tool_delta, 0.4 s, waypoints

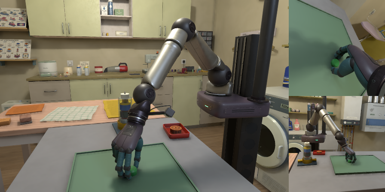R -40 342 500, 0 100 0, -46 0 -89, 40, tips 15 21 124, 24 76 125, 6 75 125, -10 40 65, -22 39 59. Base. Camera 1187, 0 22 97, 100 0 0

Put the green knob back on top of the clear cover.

R500500501500501501497t500501500i500496500m500497500r500500501l500500500 B500500500
